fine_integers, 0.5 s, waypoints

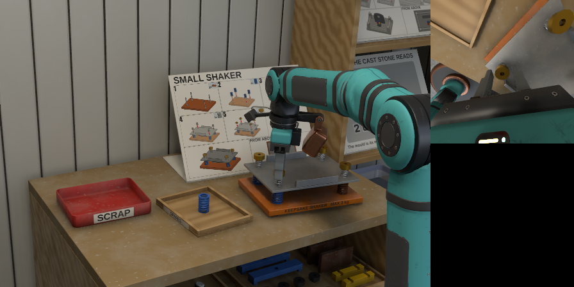R 624 -289 107, 0 0 -100, 56 -83 0, 41. Camera -315 905 762, 65 -67 -36, -71 -71 3
62360,-28901,10702,-29995,-9284,-44,4067

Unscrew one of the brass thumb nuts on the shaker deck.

62343,-28886,10690,-31223,3051,33,4067
